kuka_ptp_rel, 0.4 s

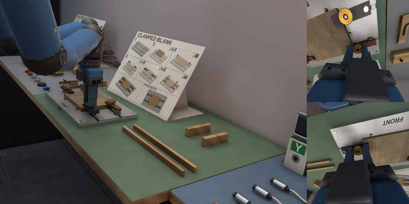R joints -46 23 75 0 -98 -133, 424 146 64, 0 0 -100, 1 100 0, 29. L joints 19 16 86 0 -102 133, 509 362 63, 0 0 -100, 47 88 -1, 28. Torso joints 782. Base. Camera -15 -838 429, 55 77 -31, 83 -56 8

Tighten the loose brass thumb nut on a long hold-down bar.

R: PTP_REL {A1 -0.09, A2 0.24, A3 -0.46, A4 -0.16, A5 0.23, A6 51.61}
R: GRIP(0.0)
L: PTP_REL {A1 0.00, A2 0.16, A3 -0.35, A4 -0.04, A5 0.23, A6 -51.75}
L: GRIP(0.3)
